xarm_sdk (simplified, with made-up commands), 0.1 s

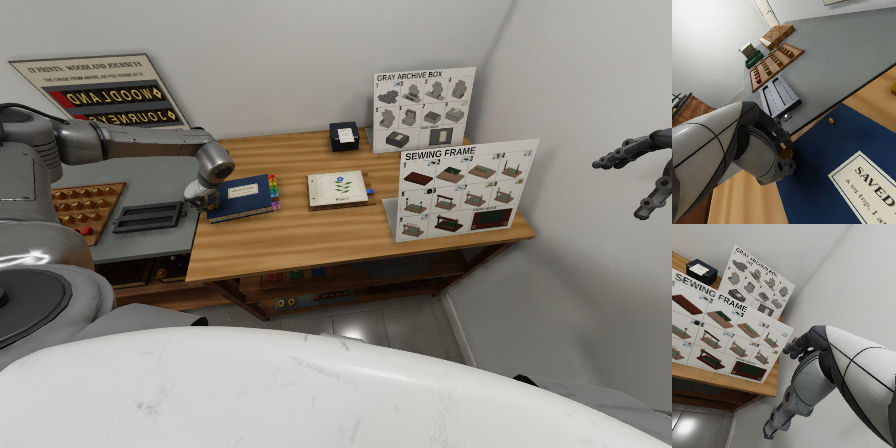R 488 -465 1253, 0 0 -100, 100 0 0, 104, tips 9 -10 133, 25 112 135, 7 113 135, -11 113 131. L 525 523 932, 0 1 -100, 29 -96 -1, 14, tips 16 -35 134, 27 -65 135, 6 -66 135, -11 -45 61. Base. Head 9 57. Camera 124 11 1565, 53 9 -84, 16 -99 0
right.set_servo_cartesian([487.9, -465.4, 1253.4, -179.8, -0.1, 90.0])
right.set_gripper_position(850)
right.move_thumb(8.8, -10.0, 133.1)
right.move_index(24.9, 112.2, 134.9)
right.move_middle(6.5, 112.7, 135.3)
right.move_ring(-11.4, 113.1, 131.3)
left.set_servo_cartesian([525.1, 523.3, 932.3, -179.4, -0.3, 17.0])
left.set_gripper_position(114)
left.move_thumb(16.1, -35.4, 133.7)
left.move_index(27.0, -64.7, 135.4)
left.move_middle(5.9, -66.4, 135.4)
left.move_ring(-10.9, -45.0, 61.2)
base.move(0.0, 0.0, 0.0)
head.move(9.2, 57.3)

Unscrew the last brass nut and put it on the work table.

right.set_servo_cartesian([487.9, -465.1, 1253.5, -179.8, 0.0, 90.0])
left.set_servo_cartesian([524.2, 523.0, 930.4, -179.8, -0.1, 33.5])
left.set_gripper_position(4)
left.move_thumb(15.2, -48.8, 129.5)
left.move_index(24.0, -58.7, 133.4)
left.move_middle(6.6, -57.4, 132.4)
left.move_ring(-10.9, -47.0, 60.2)
base.move(0.0, -0.2, 0.0)
